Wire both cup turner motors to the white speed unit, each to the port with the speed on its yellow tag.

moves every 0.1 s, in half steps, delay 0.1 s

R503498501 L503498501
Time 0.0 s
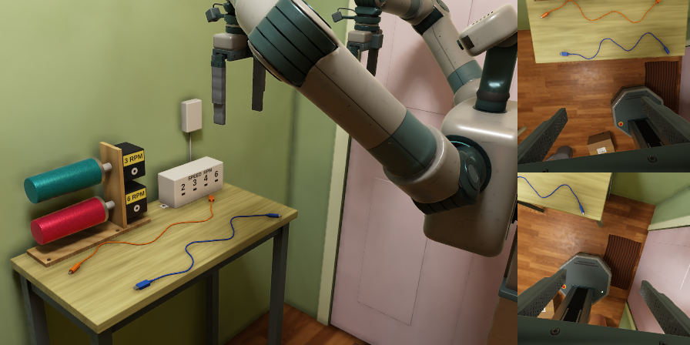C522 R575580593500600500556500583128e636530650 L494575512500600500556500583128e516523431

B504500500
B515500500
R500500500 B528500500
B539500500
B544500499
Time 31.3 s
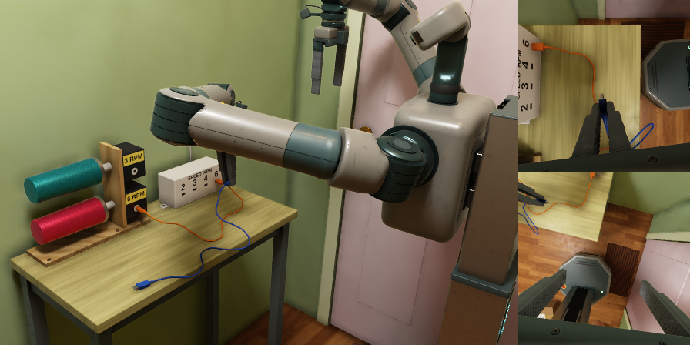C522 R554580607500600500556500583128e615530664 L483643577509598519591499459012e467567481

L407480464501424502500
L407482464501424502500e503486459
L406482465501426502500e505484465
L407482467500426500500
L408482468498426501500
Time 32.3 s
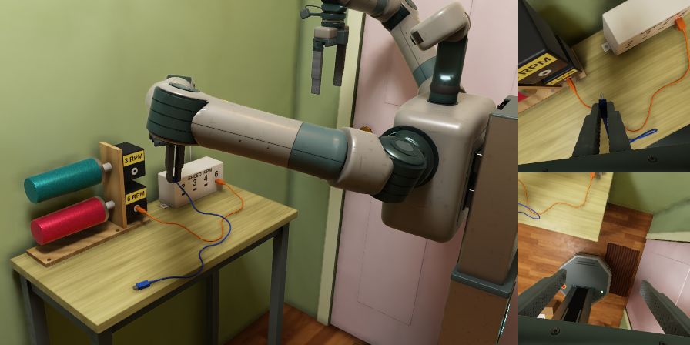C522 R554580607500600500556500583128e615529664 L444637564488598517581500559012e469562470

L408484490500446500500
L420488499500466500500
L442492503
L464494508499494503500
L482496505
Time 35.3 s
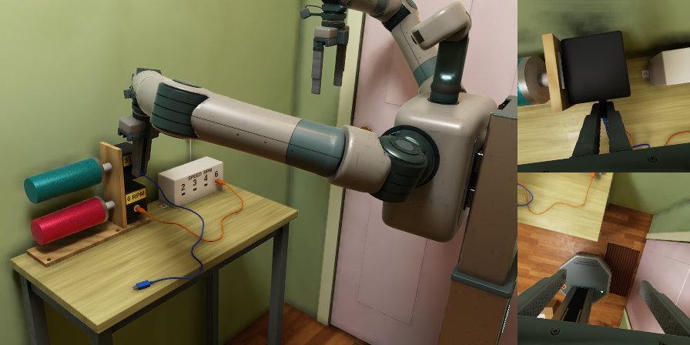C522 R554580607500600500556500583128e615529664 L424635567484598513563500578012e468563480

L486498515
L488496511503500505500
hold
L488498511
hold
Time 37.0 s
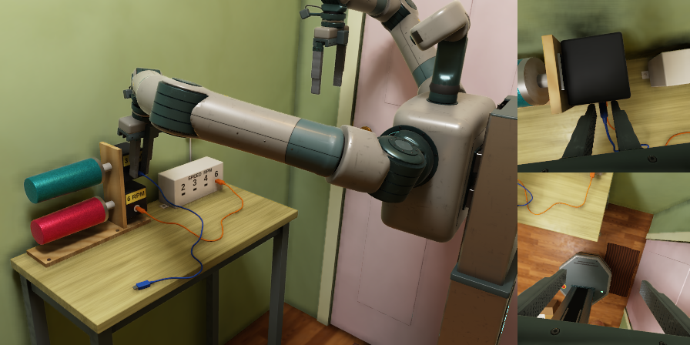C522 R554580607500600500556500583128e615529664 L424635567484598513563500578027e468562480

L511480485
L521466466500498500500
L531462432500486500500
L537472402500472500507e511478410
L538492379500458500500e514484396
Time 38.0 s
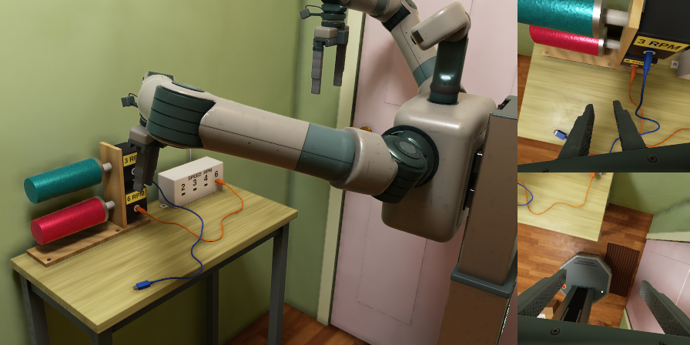C522 R554580607500600500556500583128e615530664 L434634536479598506526500597034e474560448

L525556374501436502500e522528415
L525562377500436500500e521536420
L522570383498436501500
L522578390498436501500
L518590403498438501500
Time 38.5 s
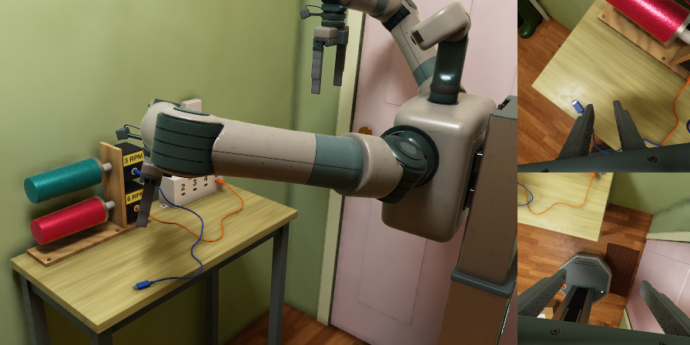C522 R554580607500600500556500583128e615530664 L438647511477597496481500598034e478567432

L517594418498440501500e505560468
L513588440498450501500e499554484
L510576464498460501500
L505554482498472501500
L505534494498482501500
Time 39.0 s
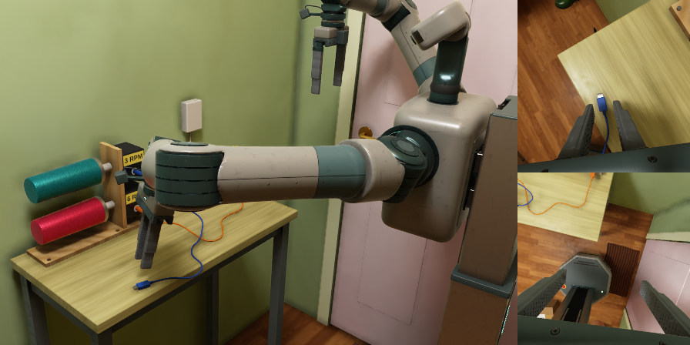C522 R554580607500600500556500583128e615529664 L441665497480597487448500585034e479577428

hold
L503504501501496502500
hold
hold
L503498501
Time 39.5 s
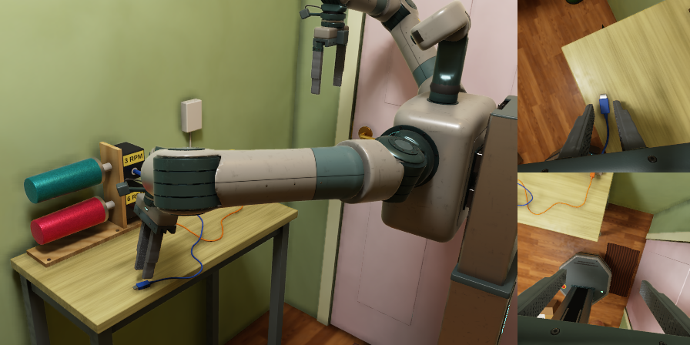C522 R554580607500600500556500583128e615529664 L441668497480597486442500582034e478577428

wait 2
L503508501
L503520501500502500500
L502534499
L502540499
L502536499
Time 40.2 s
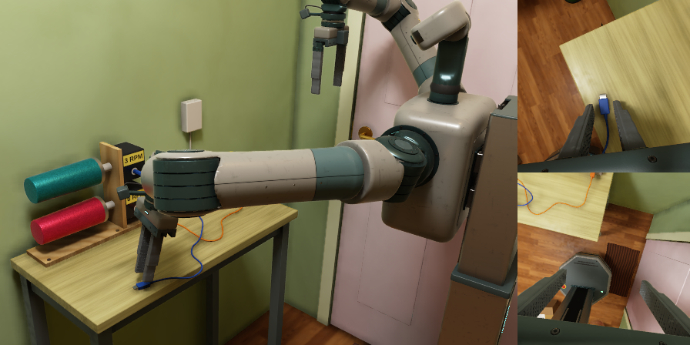C522 R554580607500600500556500583128e615529664 L441672497480597486443500582034e478579429

L503528501
L503516501
L503508501
L501502502
hold
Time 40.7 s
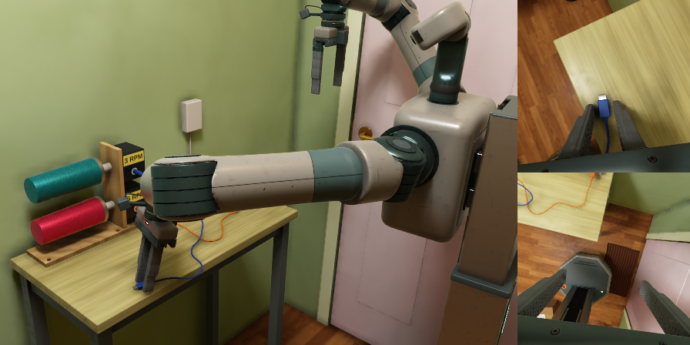C522 R554580607500600500556500583128e615529664 L441677497480597486443500582034e477581429

L501500502500500500466
hold
hold
hold
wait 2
L504474502
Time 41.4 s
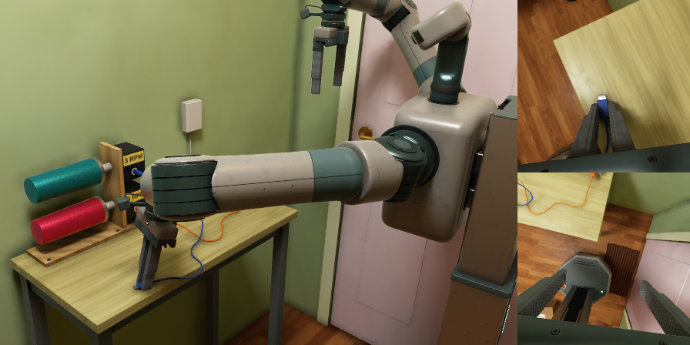C522 R554580607500600500556500583128e615530664 L441677497480597486443500582017e477581430

L507444507500502500500e503476501
L516408520500510500500e504462502
L527388535500520500500e503452508
L539384553500530500500
L547392569500534500500
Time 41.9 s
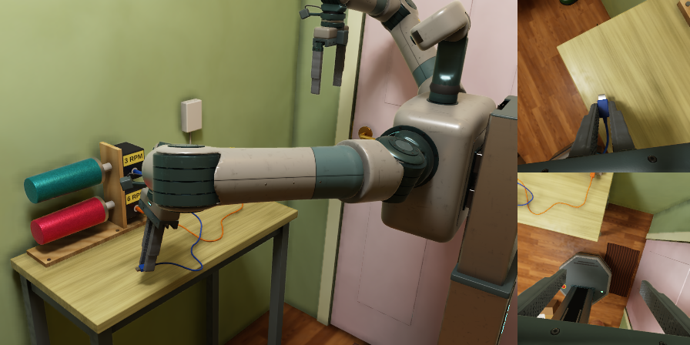C522 R554580607500600500556500583128e615529664 L444661502479597488451500587017e478574429

L556408585499538498500
L564424597499538498500
L569440608499540498500e478450581
L574454612500540500500
L575466616500540500500
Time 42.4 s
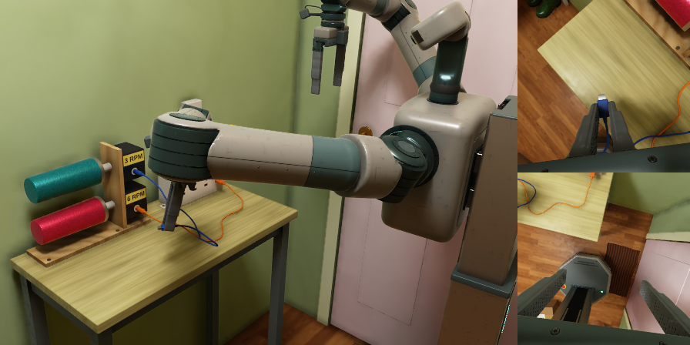C522 R554580607500600500556500583128e615530664 L455646521477597494475500597017e475565441

L576474618500540500500
L574484619500538500500e479472611
L572488623502538499500e484474615
L566492625502540499500e489478622
L563496627502540499500
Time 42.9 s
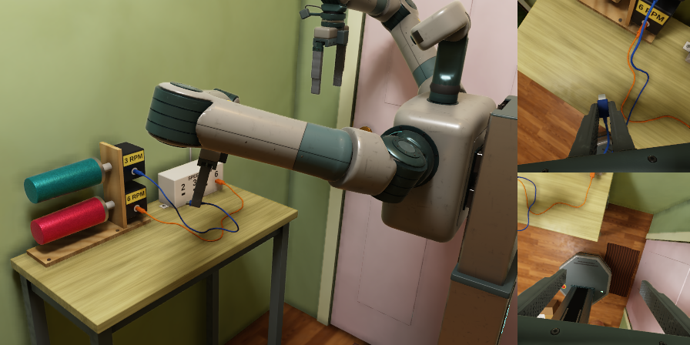C522 R554580607500600500556500583128e615530664 L469642545476597500502501600017e471559464

L555502630502540499500
L546508631502540499500
L533516633503540501500
L519524635503540501500e505518618
L503534631501540502500
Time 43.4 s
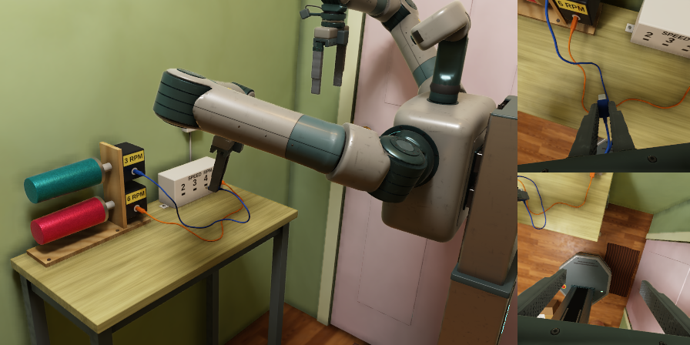C522 R554580607500600500556500583128e615529664 L477645572477597506530501595017e470559488

L489542629501538502500
L474550625501538502500
L465558619503538501500
L456566610503538501500
L451570599503534501500e510566575
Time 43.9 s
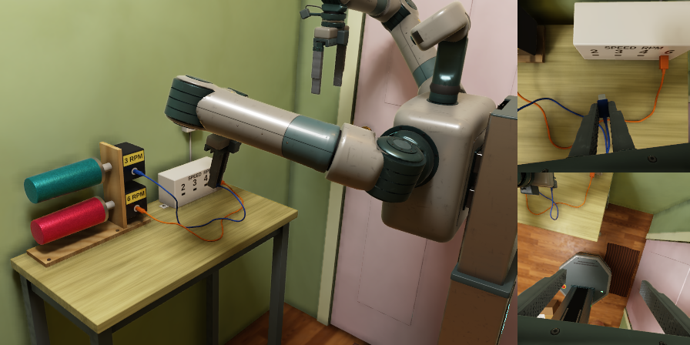C522 R554580607500600500556500583128e615530664 L472655597480597512554501584017e471569507

L453566580503524501500
L459558557
L470542535502506503500
L479528519
hold
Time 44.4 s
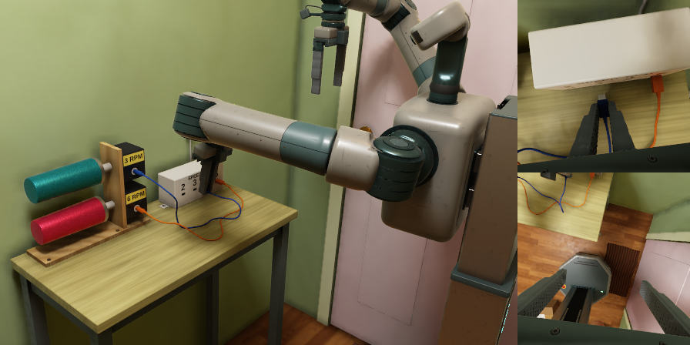C522 R554580607500600500556500583128e615529664 L465666609481597515563500578017e473578517

L494506502
hold
hold
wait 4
L499498496
hold
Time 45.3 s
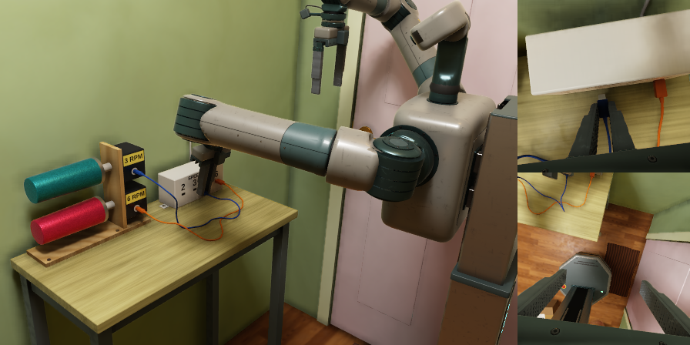C522 R555580607500600500556500583128e615529664 L464667610481597515563500578017e473579517

hold
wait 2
L497496502
L493496507
L490496510
L490498510
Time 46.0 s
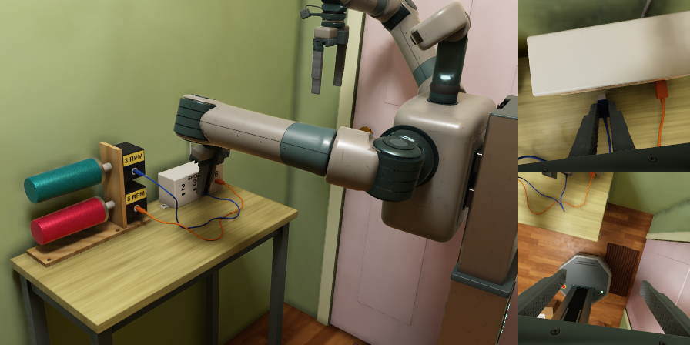C522 R555580607500600500556500583128e615529664 L463667610481597515563500578017e473579518

L491498508
L490498507
L488496508
L487496509502500503500
hold
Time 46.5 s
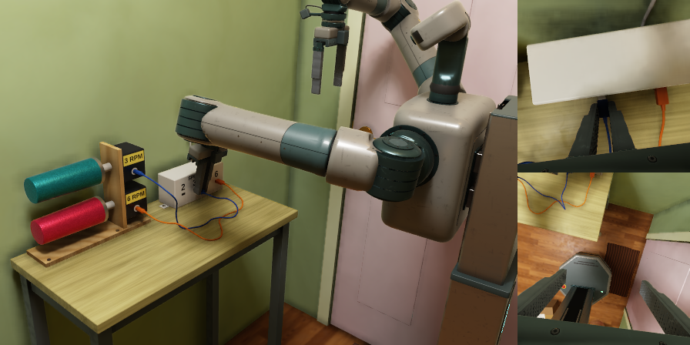C522 R555580607500600500556500583128e615529664 L461667612481597514563501578017e474580520

hold
L490496507504500502500
hold
hold
hold
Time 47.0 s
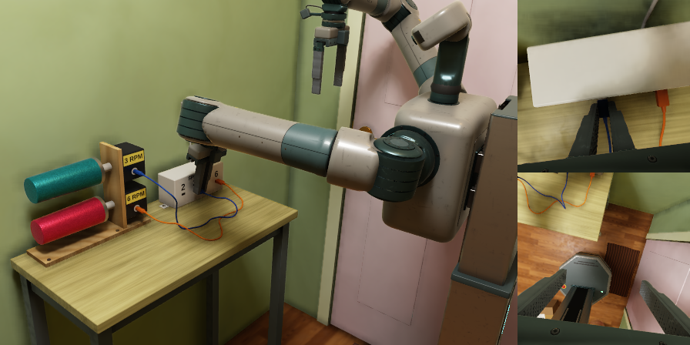C522 R555580607500600500556500583128e615530664 L461667612482597514563500578017e474580520

L487496509505500504500
L483496514506500505500
L478496517507500507500
L475496520
L476496519507500507500
hold
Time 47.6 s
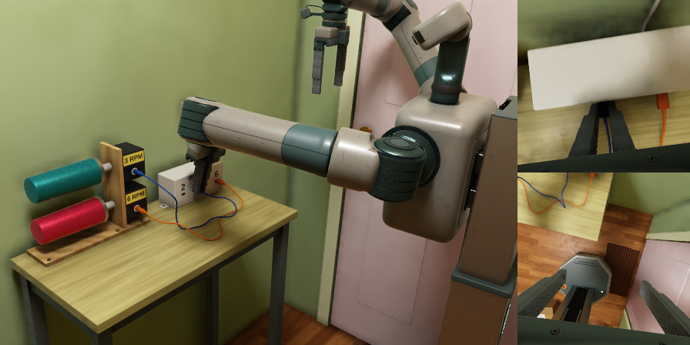C522 R555580607500600500556500583128e615530664 L460667613481597515563500577017e474581520

hold
hold
L492496506503500505500
L502496496501500502500e498492494
L504496495e498490494
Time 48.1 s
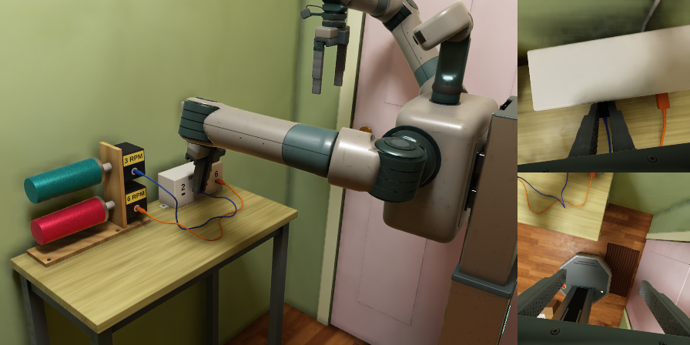C522 R555580607500600500556500583128e615530664 L460667613481597515563501577017e474581520

hold
L505496497500500500500
hold
hold
hold
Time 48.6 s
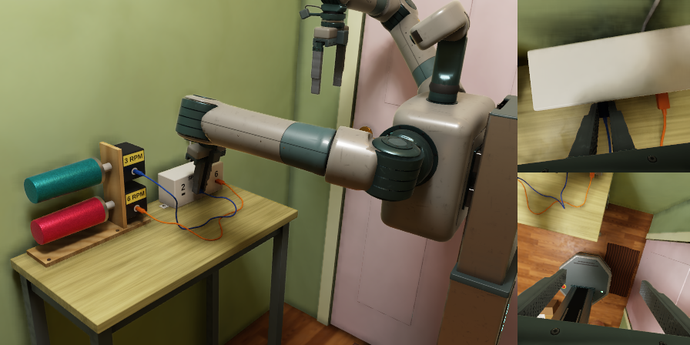C522 R554580608500600500556500583128e615529664 L460667613481597515563501577017e474580520

L505496497502500499515
hold
hold
hold
L504488495
L510468490
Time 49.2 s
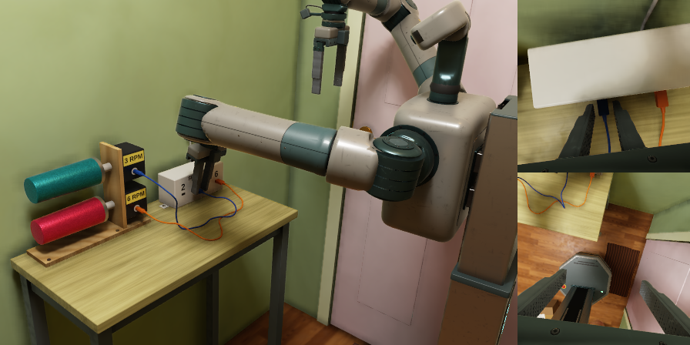C522 R555580607500600500556500583128e615529664 L461667612481597516563500577032e474579519

L524442479
L543418463
L561410448500500500538e496434462
L570410440
L570424440
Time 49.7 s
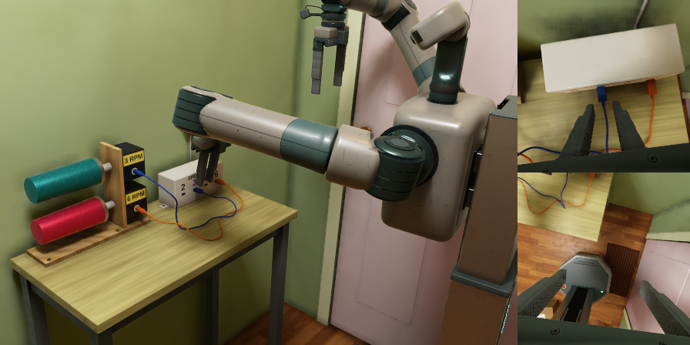C522 R555580607500600500556500583128e615529664 L467654607481597516563500577052e472569512

L559444448
L543462461
L528478474
L517488486
hold
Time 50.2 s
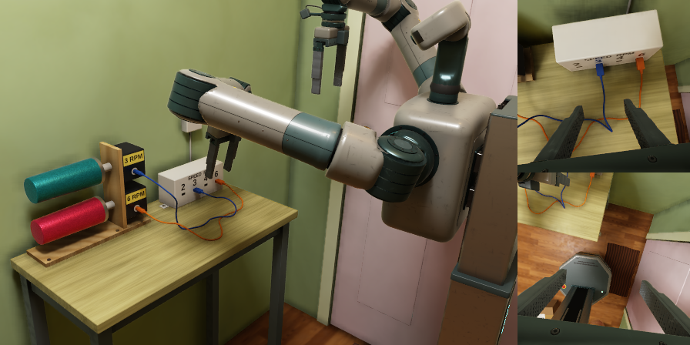C522 R554580607500600500556500583128e615529664 L477645599481597516563500578070e472563506

hold
hold
hold
hold
hold
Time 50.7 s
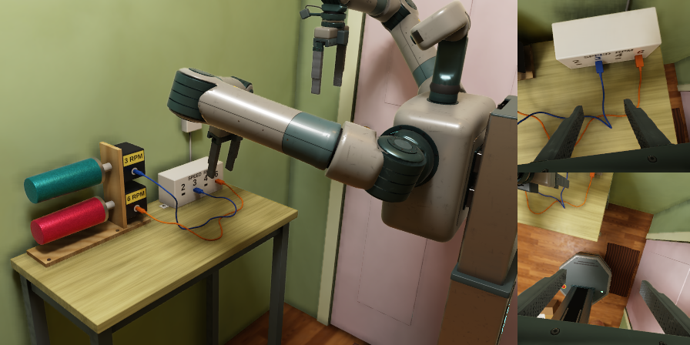C522 R554580607500600500556500583128e615529664 L478645598481597516563500578070e472563506

hold
hold
hold
hold
hold
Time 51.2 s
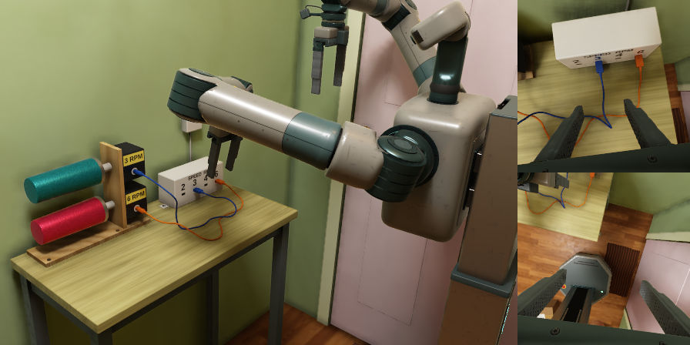C522 R554580607500600500556500583128e615529664 L478645598481597516563500578070e472563506

done
